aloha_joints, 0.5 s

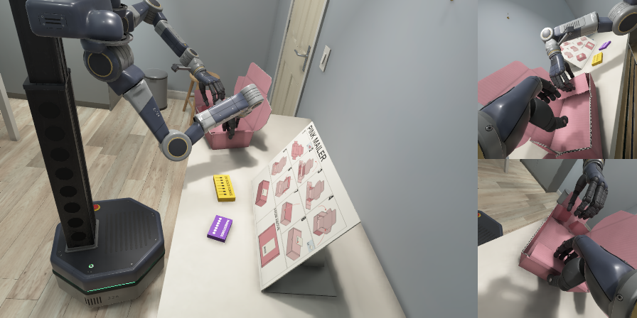R joints 25 43 -36 78 64 -101 -68, 493 -115 67, 0 2 -100, -4 100 2, 42, tips 15 18 124, 21 74 126, 4 76 125, -13 70 122, -28 72 109. L joints 53 91 -119 104 8 12 70, 459 46 121, 19 -45 -87, -36 80 -49, 44, tips 15 -17 125, 21 -76 126, 4 -76 125, -12 -77 122, -28 -79 109. Torso joints 552. Base. Camera 117 -1091 660, 34 75 -56, 94 -32 15
[0.924, 1.580, -2.069, 1.823, 0.136, 0.214, 1.219, 0.46, 0.015, -0.017, 0.125, 0.021, -0.076, 0.126, 0.004, -0.076, 0.125, -0.012, -0.077, 0.122, -0.028, -0.079, 0.109, 0.440, 0.747, -0.628, 1.358, 1.110, -1.762, -1.180, 0.43, 0.015, 0.018, 0.124, 0.021, 0.074, 0.126, 0.004, 0.076, 0.125, -0.013, 0.070, 0.122, -0.028, 0.072, 0.109, 0.552, 0.000, 0.000, 0.000]

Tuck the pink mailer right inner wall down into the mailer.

[0.881, 1.658, -2.108, 1.670, 0.107, 0.513, 1.227, 0.46, 0.015, -0.017, 0.125, 0.021, -0.075, 0.126, 0.004, -0.077, 0.125, -0.012, -0.077, 0.122, -0.028, -0.078, 0.109, 0.440, 0.746, -0.630, 1.357, 1.107, -1.762, -1.181, 0.43, 0.015, 0.019, 0.124, 0.021, 0.075, 0.126, 0.004, 0.075, 0.125, -0.013, 0.070, 0.122, -0.028, 0.072, 0.109, 0.552, 0.000, 0.000, 0.000]
